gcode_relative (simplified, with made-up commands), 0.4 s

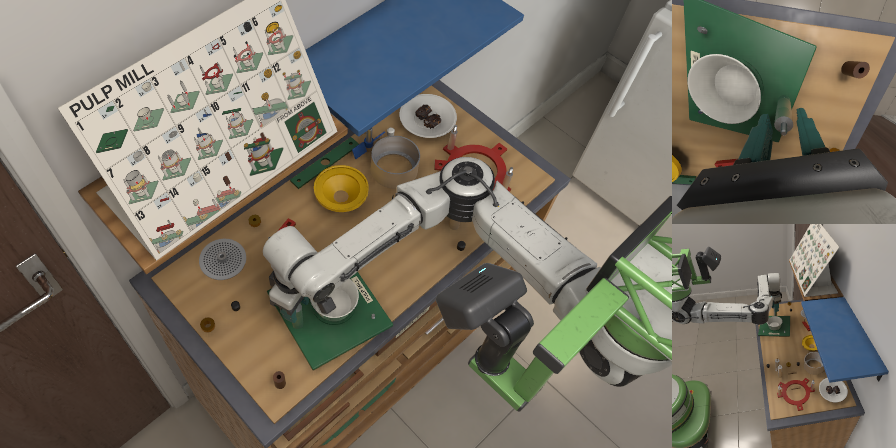R 821 267 108, 0 0 -100, -29 96 0, 36. Base. Camera 341 601 1359, 39 -36 -85, -68 -74 0

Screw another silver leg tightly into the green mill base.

G91 G1 X-1.8 Y-14.8 Z39.1 A0.1 B-0.1 C13.0 S39.2
